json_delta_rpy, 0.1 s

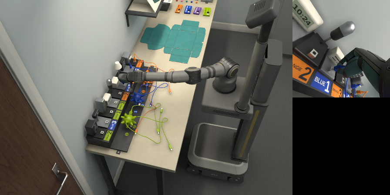R 690 145 121, 19 -32 -93, 95 -18 25, 0, tips 7 32 103, 14 48 106, 5 38 53. Base. Camera 105 1312 1491, 23 -60 -77, -96 -27 -7

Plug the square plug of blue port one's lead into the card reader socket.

{"arm": {"position": {"x": 0.0, "y": -0.1, "z": -0.7}, "rotation": {"roll": 2.1, "pitch": -0.5, "yaw": 0.2}}}
